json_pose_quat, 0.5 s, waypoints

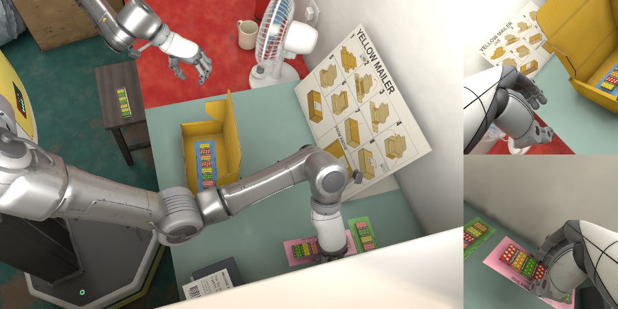R 629 -518 889, 0 0 -100, -24 -97 0, 31, tips 14 25 134, 25 72 135, 7 72 136, -11 72 131. L 533 73 922, 11 -9 -99, -78 61 -14, 40, tips 14 -23 134, 25 -79 135, 7 -79 135, -11 -79 131. Base. Camera 287 -607 1823, 24 40 -89, 89 -45 4
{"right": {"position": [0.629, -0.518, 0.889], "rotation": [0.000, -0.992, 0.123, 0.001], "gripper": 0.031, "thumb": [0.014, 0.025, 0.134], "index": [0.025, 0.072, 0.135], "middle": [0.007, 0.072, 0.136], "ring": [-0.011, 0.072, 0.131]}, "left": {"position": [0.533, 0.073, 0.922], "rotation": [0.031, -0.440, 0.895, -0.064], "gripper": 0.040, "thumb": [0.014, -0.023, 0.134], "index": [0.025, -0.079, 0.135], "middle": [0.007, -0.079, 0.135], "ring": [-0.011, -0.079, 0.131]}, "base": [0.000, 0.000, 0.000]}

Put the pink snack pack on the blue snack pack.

{"right": {"position": [0.547, -0.503, 0.891], "rotation": [-0.015, -1.000, 0.002, -0.001], "gripper": 0.016, "thumb": [0.015, 0.039, 0.131], "index": [0.024, 0.067, 0.134], "middle": [0.006, 0.065, 0.134], "ring": [-0.011, 0.071, 0.131]}, "left": {"thumb": [0.014, -0.022, 0.134], "middle": [0.007, -0.080, 0.135], "ring": [-0.011, -0.080, 0.131]}}
